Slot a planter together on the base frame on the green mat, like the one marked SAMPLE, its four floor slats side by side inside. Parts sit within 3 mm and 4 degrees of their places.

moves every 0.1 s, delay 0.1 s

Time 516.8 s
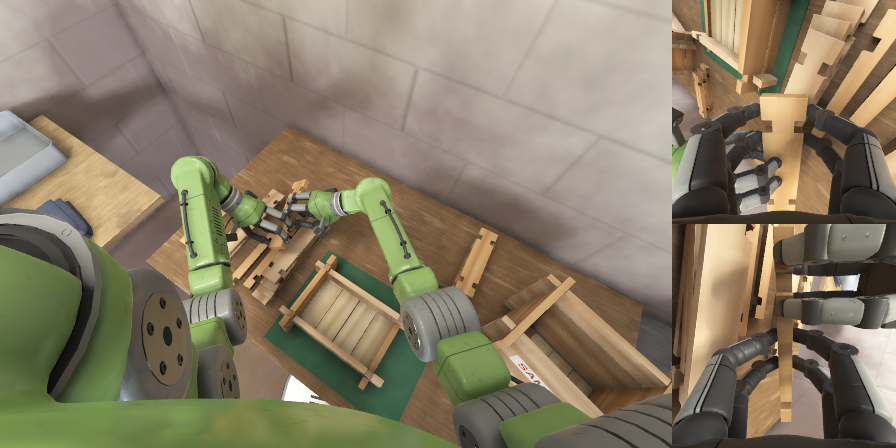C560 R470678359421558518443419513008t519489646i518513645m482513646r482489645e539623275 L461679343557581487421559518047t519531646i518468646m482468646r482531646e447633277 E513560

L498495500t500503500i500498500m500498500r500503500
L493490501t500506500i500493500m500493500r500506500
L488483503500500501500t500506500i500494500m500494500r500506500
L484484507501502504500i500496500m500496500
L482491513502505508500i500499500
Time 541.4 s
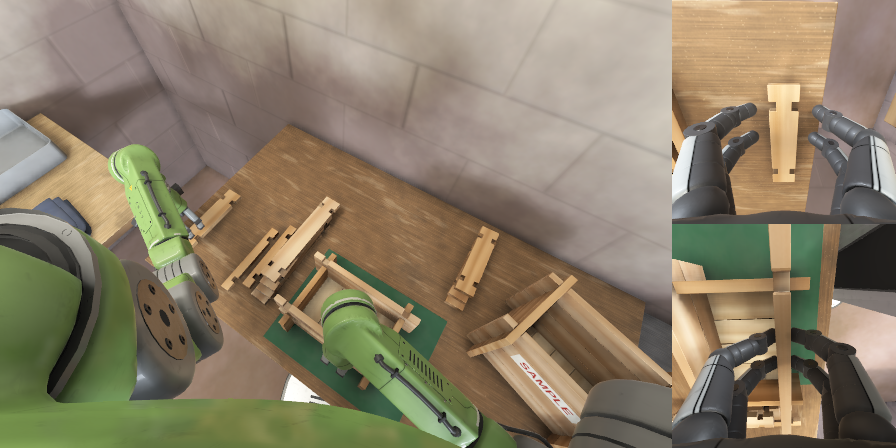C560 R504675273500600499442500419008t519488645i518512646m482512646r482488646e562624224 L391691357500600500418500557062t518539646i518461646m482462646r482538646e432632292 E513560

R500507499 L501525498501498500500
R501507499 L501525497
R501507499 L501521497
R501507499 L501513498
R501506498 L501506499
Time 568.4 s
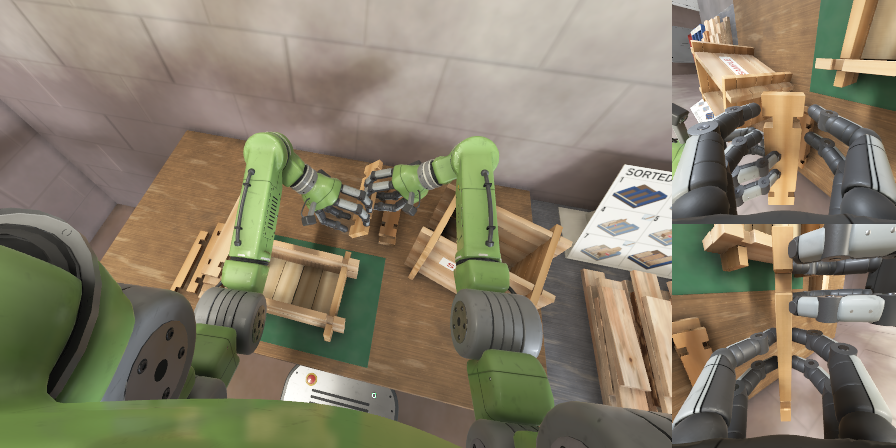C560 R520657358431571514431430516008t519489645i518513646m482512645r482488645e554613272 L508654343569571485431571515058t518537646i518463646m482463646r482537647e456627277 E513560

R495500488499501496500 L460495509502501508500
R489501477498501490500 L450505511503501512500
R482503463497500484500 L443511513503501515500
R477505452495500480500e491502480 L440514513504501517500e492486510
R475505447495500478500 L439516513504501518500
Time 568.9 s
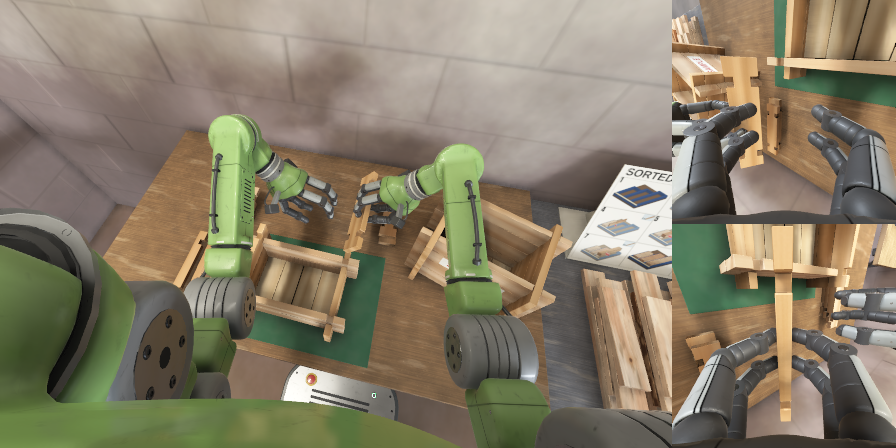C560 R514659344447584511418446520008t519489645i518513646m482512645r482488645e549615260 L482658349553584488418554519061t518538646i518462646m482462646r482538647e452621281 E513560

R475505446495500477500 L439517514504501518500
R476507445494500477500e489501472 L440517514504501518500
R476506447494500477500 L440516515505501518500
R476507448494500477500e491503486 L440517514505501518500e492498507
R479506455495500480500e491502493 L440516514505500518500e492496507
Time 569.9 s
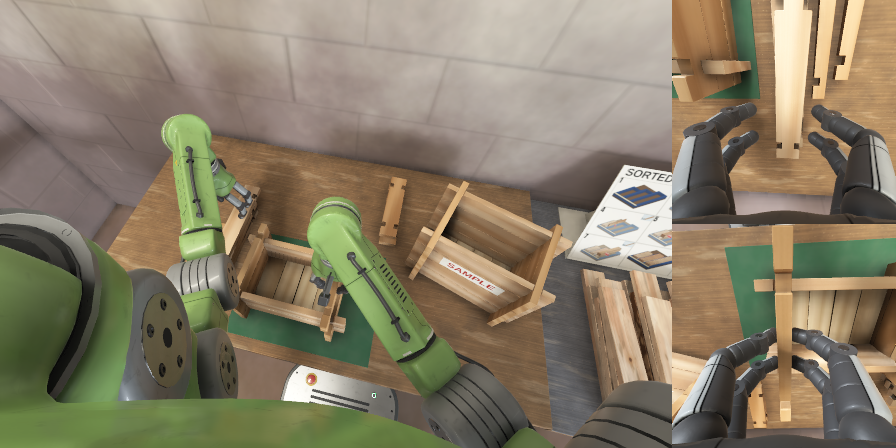C560 R499667307500600500403500524008t519489645i518513645m482512645r482488645e543616244 L425676363502600499403503526061t518538646i518461646m482461646r482538647e444625290 E513560

L496507500
L500503499
L501500499501500501500
hold
hold
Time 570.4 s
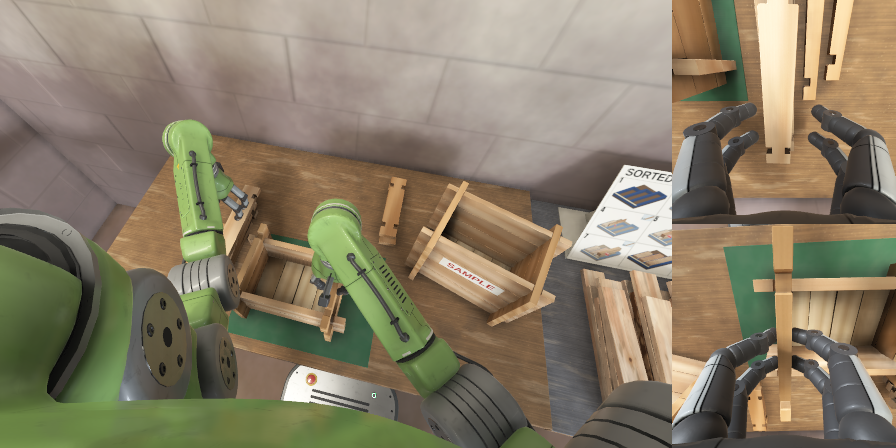C560 R499668307500600500403500524008t519489645i518513645m482512645r482488645e543617244 L424678363500600500403500526061t518538646i518461646m482461646r482538647e444626290 E513560

R501500499
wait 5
L501499498
R501499499
L501498499
hold
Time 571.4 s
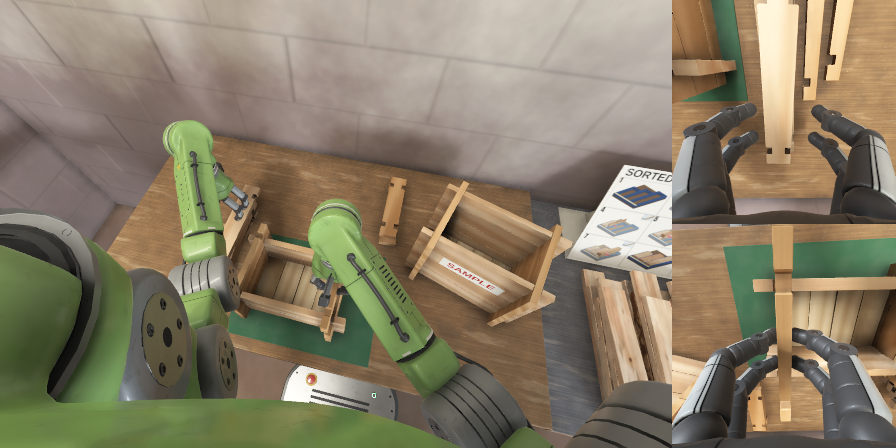C560 R499668307500600500403500524008t519489645i518513645m482512645r482488645e543617244 L424678363500600500403500526061t518538646i518461646m482461646r482538647e444626290 E513560

hold
R503500499 L504503498
R505501499 L506508498
R505502499 L507518498
R503503499 L506525499
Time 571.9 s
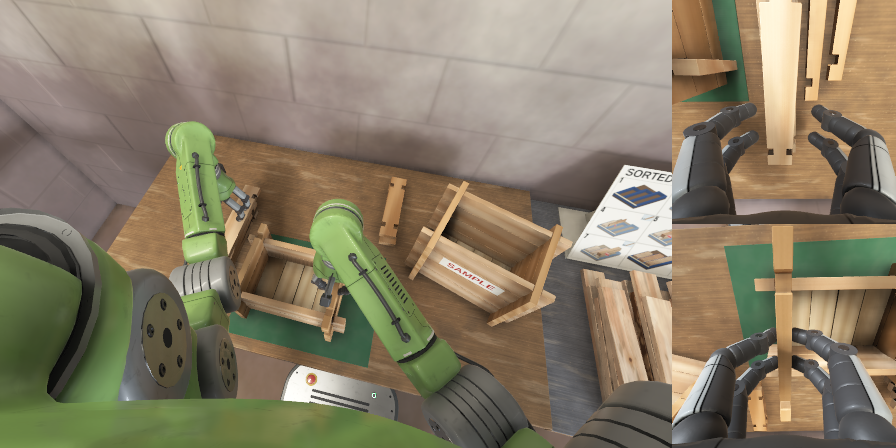C560 R500668307500600500403500524008t519489645i518513645m482512645r482488645e543617244 L425680363500600500403500526061t518538646i518461646m482461646r482538647e445628289 E513560

R501505499 L503527499
R500506499 L501523499
R500507498t499530481i500457469 L500515499501499500500
R500507498 L501508498
R501507499 L501503498
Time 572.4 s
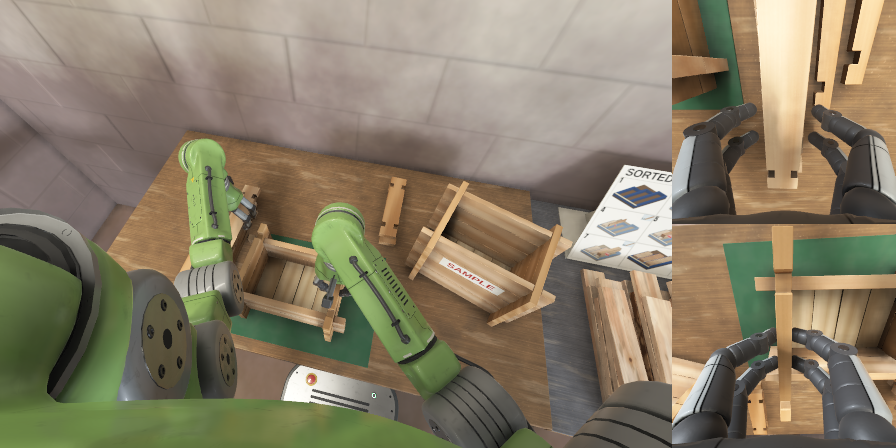C560 R500671307500600500403500524008t519489645i518513645m482512645r482488645e543618244 L426692363500600499403501525061t518538646i518461646m482461646r482538647e445630288 E513560

R501506499
R501505499
R501505499
R501507499
R501508498
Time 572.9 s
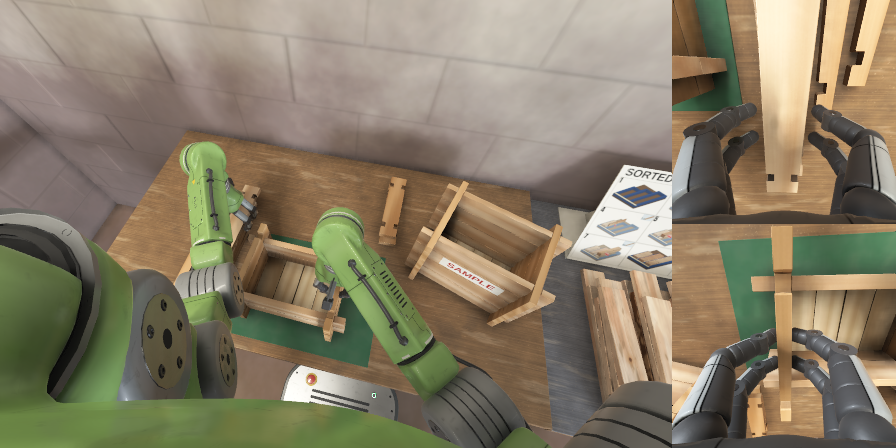C560 R500674307500600500403500524008t518489645i518513645m482512645r482489645e543619244 L426693363500600500403500525061t518538646i518461646m482461646r482538647e445631288 E513560

R501506498
hold
hold
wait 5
Rt500516492i500476488m500476488r500523488 Lt500495500i500505500m500505500r500495500
Rt500499500i500499500m500499500r500501500 L501500499
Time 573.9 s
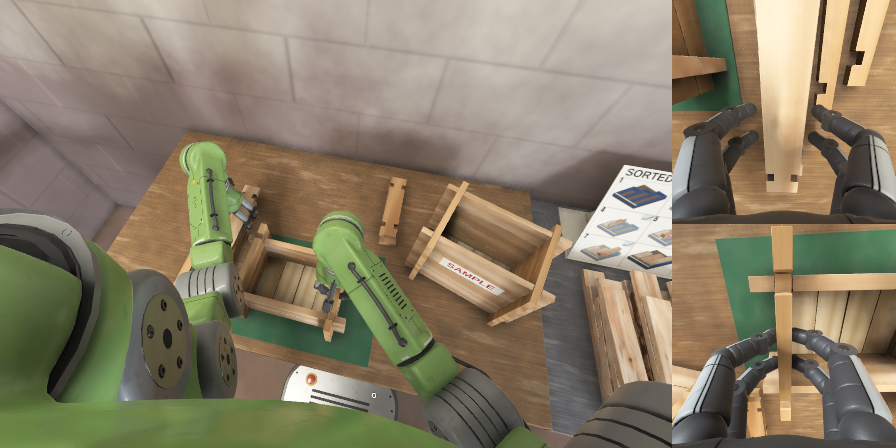C560 R500677307500600500403500524008t518489645i518513645m482513645r482489645e544620243 L426693363500600500403500525061t518538646i518461646m482462646r482538647e445631288 E513560

R501499499i500501500m500501500r500499500 Lt500495500i500505500m500505500r500495500
Rt500499500i500501500m500501500r500499500 Lt500495500i500505500m500505500r500495500
R501496499t500499500i500501500m500501500r500499500 Lt500495500i500505500m500505500r500495500
R501491499t500498500i500502500m500502500r500498500 Lt500495500i500505500m500505500r500495500
R500483500t500490500i500509500m500509500r500490500 Lt500501500i500500501m500500501r500499500
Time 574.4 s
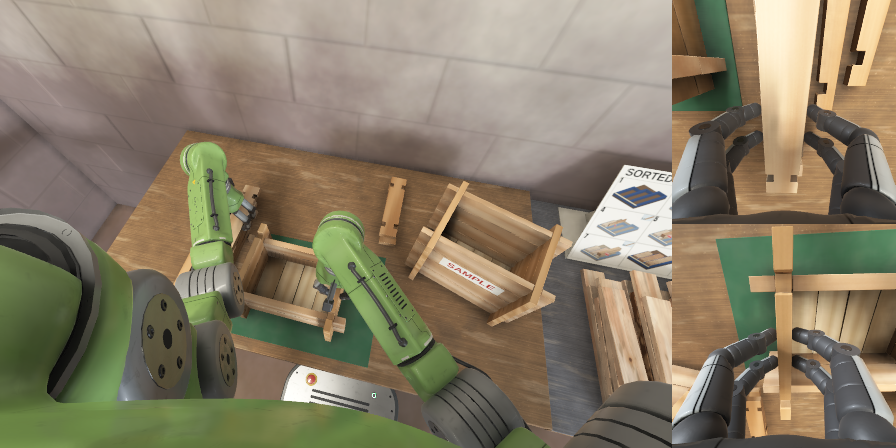C560 R500676307500600500403500524014t518486646i518516646m482515646r482485646e544620243 L426693363500600500403500525047t518531647i518468646m482468647r482531647e445631288 E513560

R499476502500499502500t500488500i500512500m500512500r500487500 Lt500495499i500507499m500508499r500492499
R496475510501497506500i500509500m500509500r500490500 L500497499t500489497i500516496m500516496r500485496
R493478520502494510500 L501493499t500484496i500522494m500522494r500479494
R489482531503491515500m500502500 L501485499
R487485538503489519500 L502477499500499499500t500486496i500520494m500520494
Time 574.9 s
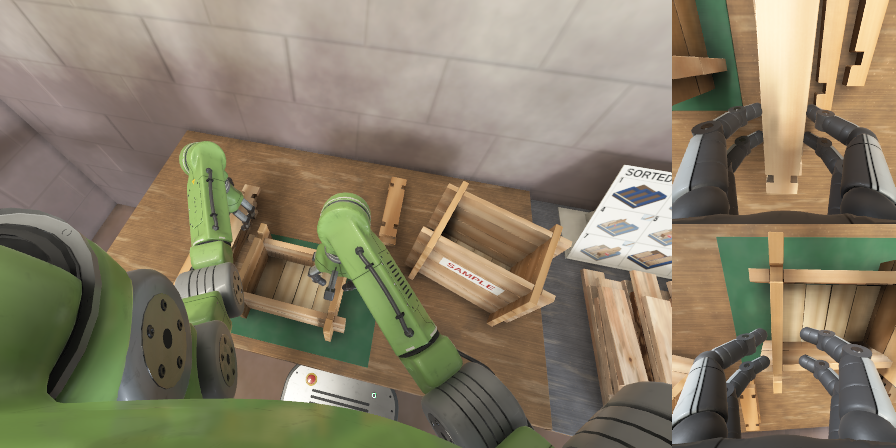C560 R498665313490599502402490518036t518474646i518526646m482526646r482474646e542617248 L426691363500600500403500525044t518530646i518470646m482470647r482530646e445630288 E513560

R485486541503488522500 L505468500499497494500
R485487542502488522500 L510461500497494488500
R484487543501488522500t500500501 L514456501496491483500
R484487543501488523500 L517455501496488480500
R484487542500488523500 L523461502497487478500
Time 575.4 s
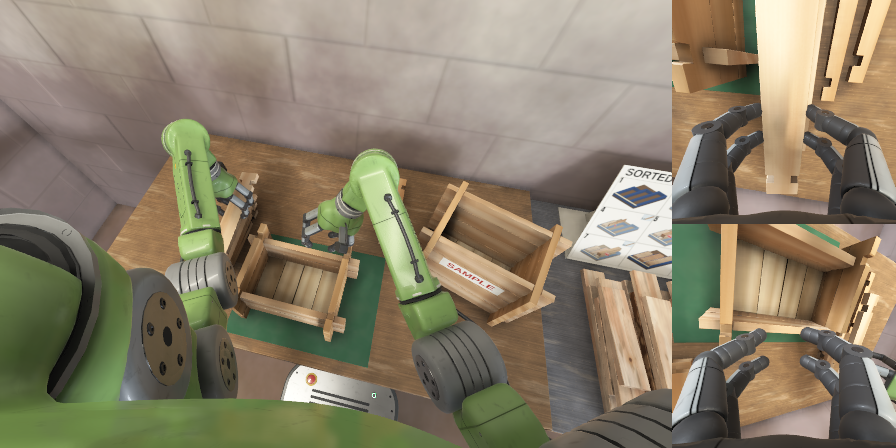C560 R488658335454589497411454497037t518473646i518527646m482527646r482474646e540615266 L431673363518598498403518515044t518530646i518470646m482470646r482530646e442621292 E513560

R485488540499489521500 L530470501498487477500
R485493532499492517500 L538483501499488477500
R485500521499495512500 L544493502500488477500
R488505508500497506500 L547500502500488477500
R492505500 L546502501501488479500
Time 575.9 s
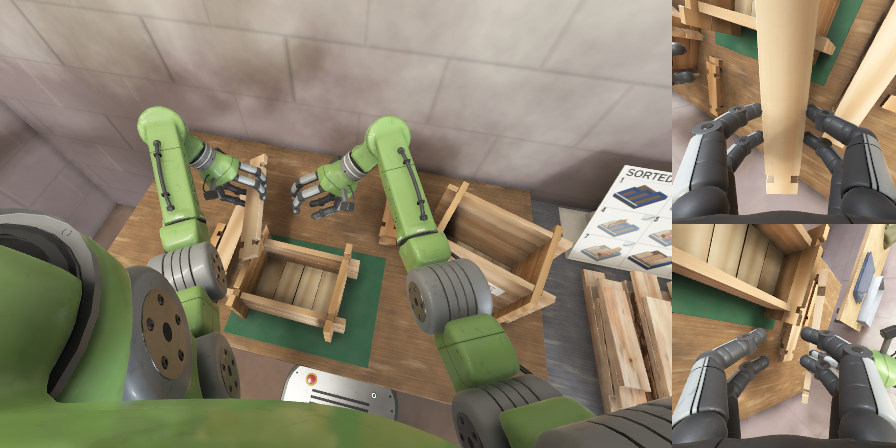C560 R480655350432572486429431487037t518474647i518527646m482527646r482474646e539611283 L448663365551586504414551495044t518530646i518470646m482470646r482530646e442616289 E513560

R496503497 L536502500502491483500
L524502499502494489500
Re500499501 L512501500502497494500e502510496
hold
hold
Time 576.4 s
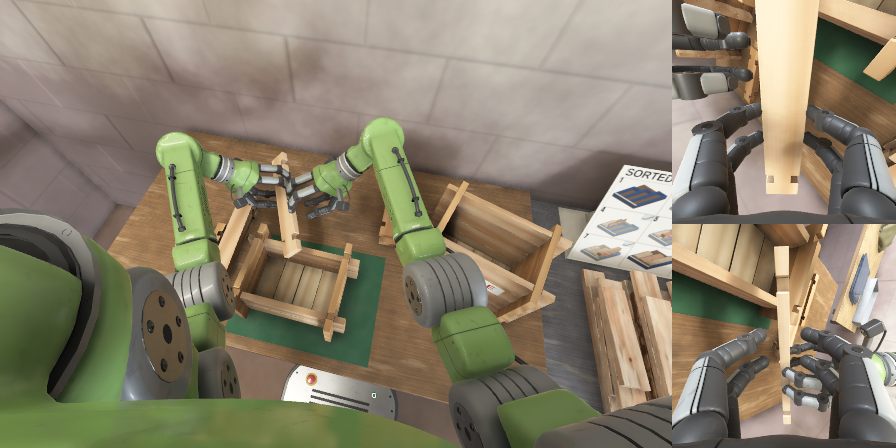C560 R478655351431571486430430486037t518474647i518527646m482527646r482474646e538610285 L464663366569571514430570486044t518530646i518470646m482470646r482530646e444622284 E513560

hold
hold
hold
R501499498500500501500
R501499498 L502499498
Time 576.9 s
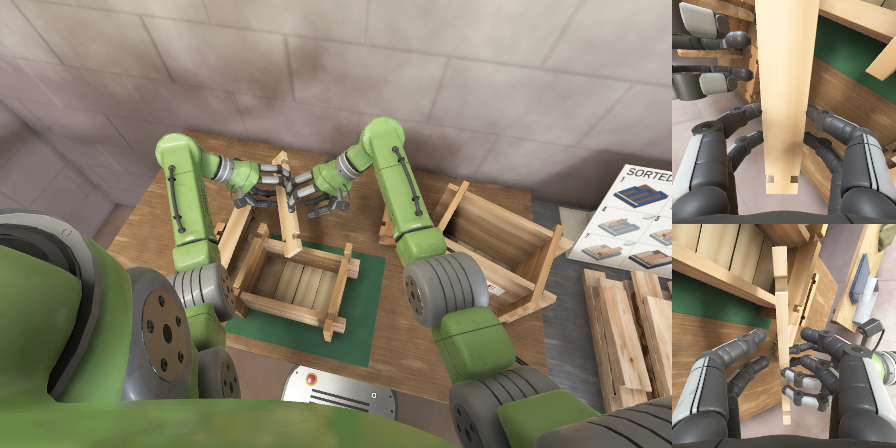C560 R478655351431571486430430486037t518474647i518527646m482527646r482474646e539610284 L464663366569571514431571487044t518530646i518470646m482470646r482530646e444622284 E513560

hold
L501499498
hold
hold
R494507497t500506500i500496501m500496501r500504501
R487515496501500500500
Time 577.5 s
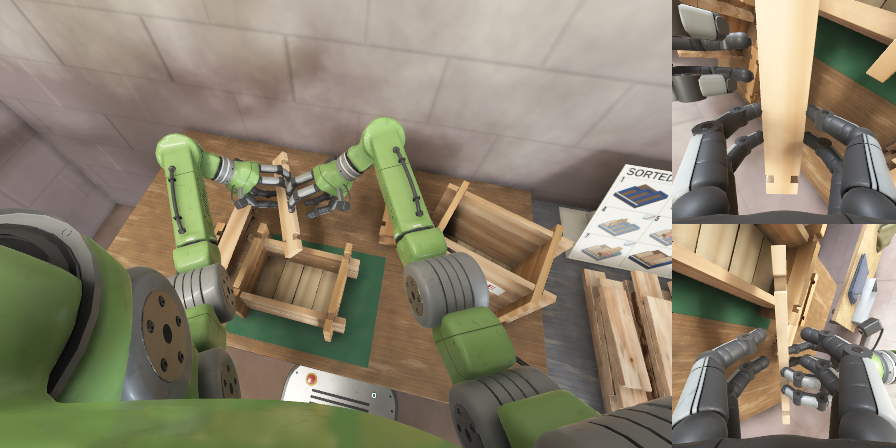C560 R478656351431571486431429486037t518474647i518526646m482527646r482474646e539610284 L464663366569571514431571486044t518530646i518470646m482470646r482530646e444622283 E513560

R485517495t500506500i500495500m500495500r500504500
R488513496t500506500i500494500m500494500r500506500
R494507497t500505500i500494500m500494500r500506500
Rt500506500i500494500m500495500
Rt500506500i500494500m500494500r500505500
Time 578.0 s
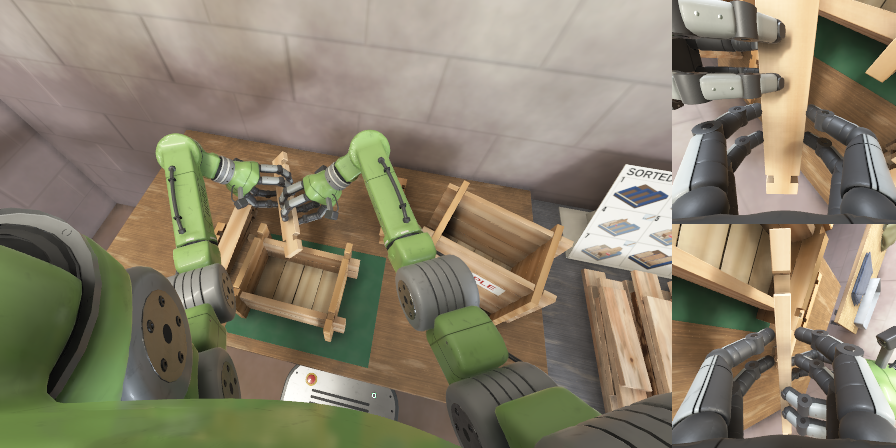C560 R472662350431571486431429485018t518484647i518518647m482519647r482482647e536613284 L464663366569571514431571486044t518530646i518470646m482470646r482530646e445622283 E513560

Rt500505500i500494500m500494500r500506500
Rt500501500i500494500m500494500r500506500
Ri500499500m500497500r500506500
Rt500503499i500497499m500497499r500502499
Rt500516493i500480491m500480491r500519491
Rt500528485i500463478m500464478r500535478 Lt500489497i500515496m500515496r500485496
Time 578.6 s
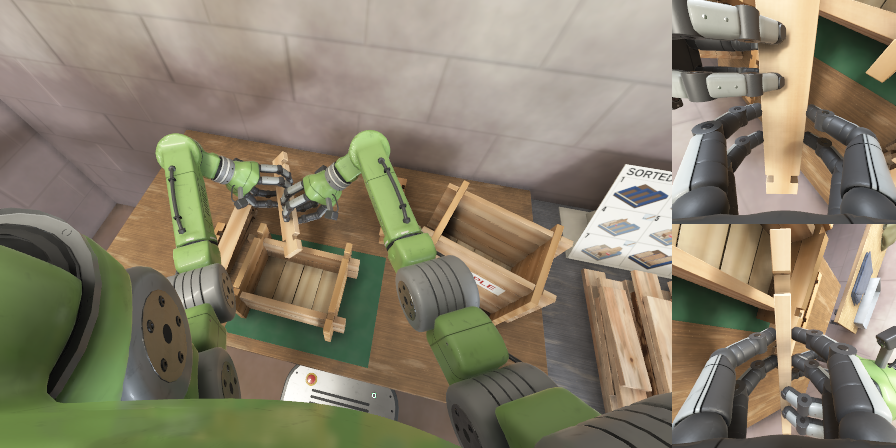C560 R472662350431571487431429485012t518486647i518515648m482514647r482486647e536613284 L464663366569571514431571487044t518530646i518470646m482470646r482530646e444622283 E513560

Rt500535478i500454466m500454466r500544467 Lt500496499i500505499m500505499r500495499
Rt500533478 L500498499t500501500i500499500m500499500r500501500
Rt500533479m500456468r500543469 Lt500502500i500499500m500499500r500501500
Rr500542469 Lt500502500i500499500m500499500r500502500
Lt500502500i500498500m500498500r500502500
R501499498 L500499498t500505500i500495500m500495500r500506500
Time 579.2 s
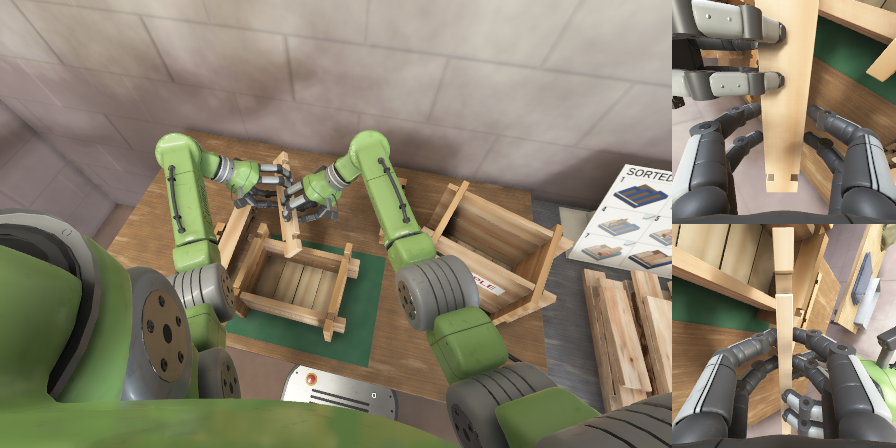C560 R472662350431571486431429485008t518489646i518513647m482513646r482489646e536613284 L464663366569571514431571486049t518532646i518468646m482468646r482532647e444622284 E513560

R503497496501497498500 L498496498t500506500i500494500m500494500r500506500
R505496492502493495500 L495493497
R509493487503487491500e495494504 L489486496
R512491482504481488500 L486479496
R514488480506478486500 L487468499
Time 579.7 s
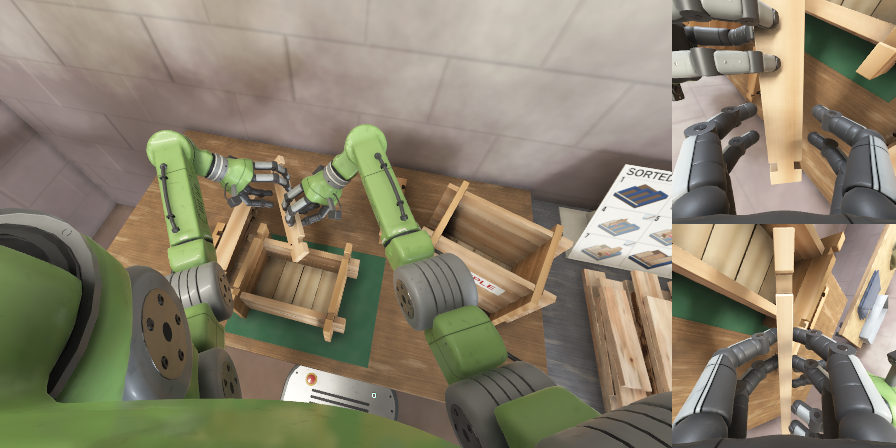C560 R475661345442579479427438471008t518489646i518513647m482513646r482489646e534611284 L459658365569571514431571486061t518538646i518462646m482462646r482538647e443620284 E513560

R515488478507477486500 L493460502
R516489477508477486500 L499456507
R516489476509476486500 L503461512499501500500
R516489476510476487500 L505486516
R516489477511477488500 L505513517500501500500
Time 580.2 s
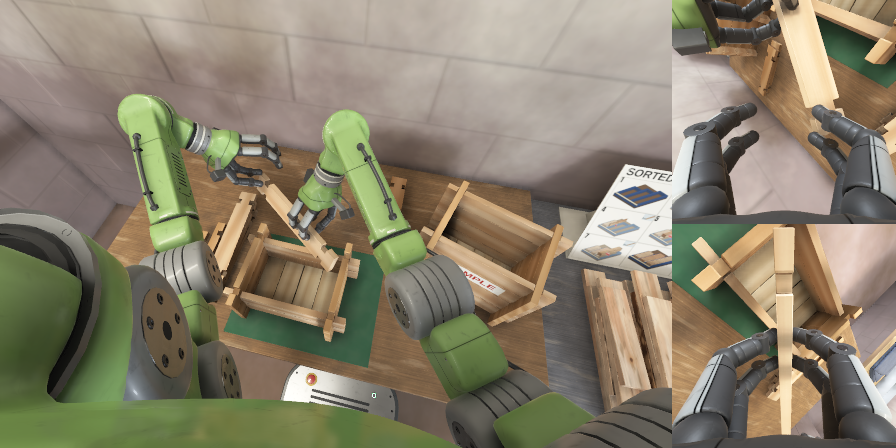C560 R483656335470592474433461437008t518489646i518513647m482513646r482489646e531607281 L458641369569571513431571486061t518538646i518462646m482462646r482538647e441612288 E513560

R515491478512477489500 L505537512
R513493480513477490500e500499475 L503546507
R508498488513477491500e498502481 L502541503501500500500e501512500
R502503498513477492500 L501527501
R498508506511481494500 L501514500
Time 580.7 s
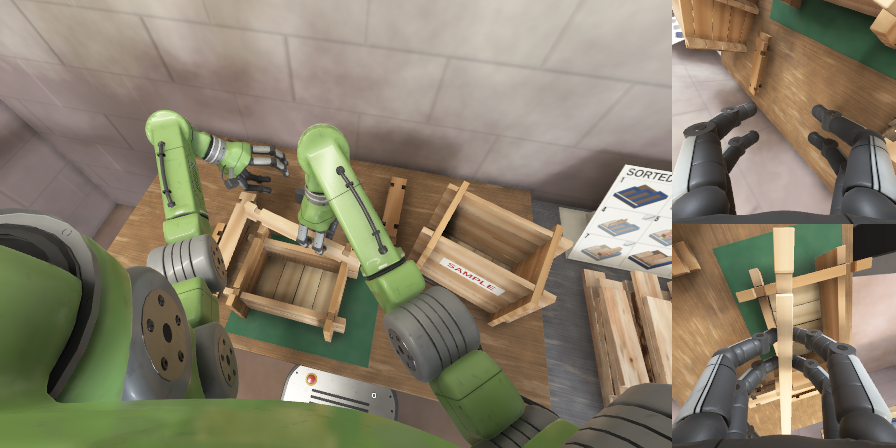C560 R489654328497600492463491407008t518489646i518513647m482513646r482489646e530609268 L459660375570570512431571487061t518538646i518462646m482462646r482538647e441616294 E513560

R497511508509487497500
R498511506505493499500
R500510501502497500500
R501507499
R501504498
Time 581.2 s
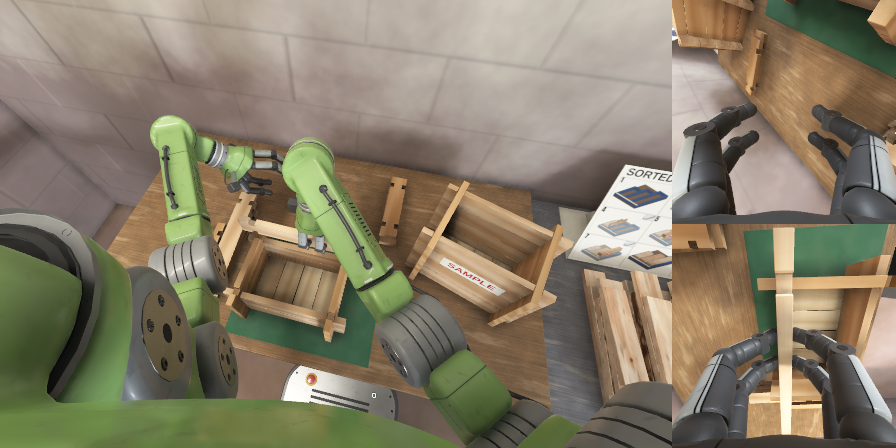C560 R488660330500600500475500403008t518489646i518513647m482513646r482489646e529615267 L459661375570571513431571487061t518538646i518462646m482462646r482538647e441617293 E513560

R501501498
hold
hold
hold
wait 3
R501502499
